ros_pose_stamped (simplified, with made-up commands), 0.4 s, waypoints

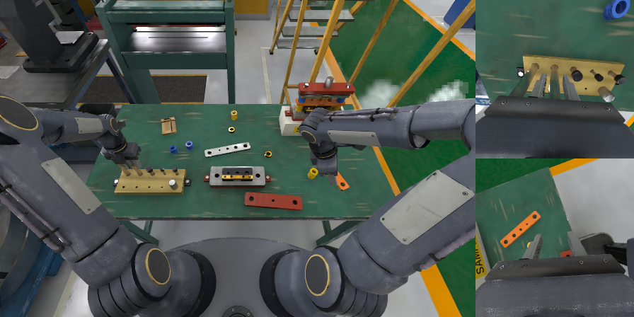R 361 -309 203, -13 -49 -86, -97 26 0, 52. L 460 413 95, 0 0 -100, 0 -100 0, 32. Base. Head 0 56. Camera 44 1 766, 56 0 -83, 0 -100 0
right_pose: {position: {x: 0.3607, y: -0.3087, z: 0.2034}, orientation: {x: 0.588, y: -0.764, z: 0.162, w: 0.211}}
right_gripper: {position: 0.0517}
left_pose: {position: {x: 0.4605, y: 0.4129, z: 0.0948}, orientation: {x: 1.000, y: -0.001, z: 0.000, w: 0.000}}
left_gripper: {position: 0.0325}
base: {forward: 0.0000, left: 0.0000, turn_left: 0.000}
head: {pan: 0.000, tilt: 0.979}

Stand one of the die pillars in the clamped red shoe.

right_pose: {position: {x: 0.3609, y: -0.3098, z: 0.2030}, orientation: {x: 0.588, y: -0.764, z: 0.162, w: 0.211}}
left_pose: {position: {x: 0.4609, y: 0.4127, z: 0.0951}, orientation: {x: 1.000, y: -0.001, z: 0.001, w: 0.000}}
left_gripper: {position: 0.0005}
base: {forward: -0.0006, left: -0.0001, turn_left: 0.000}
